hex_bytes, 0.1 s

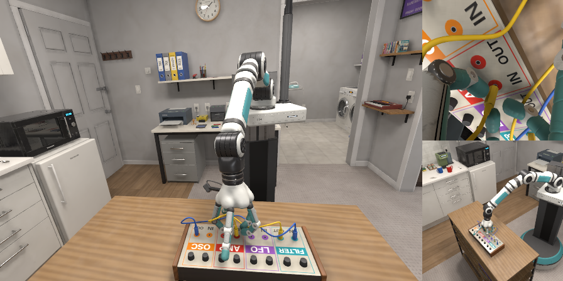R 45 437 450, 3 98 -21, 100 -4 -3, 24, tips 0 -20 133, 109 -35 132, 12 16 133, -12 17 133, -113 -37 129. Base. Camera 505, -2 33 95, 100 7 0

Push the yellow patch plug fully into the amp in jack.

800800800800800800E4F8008268008008008007E67DA80081A7E6800800800800800800800
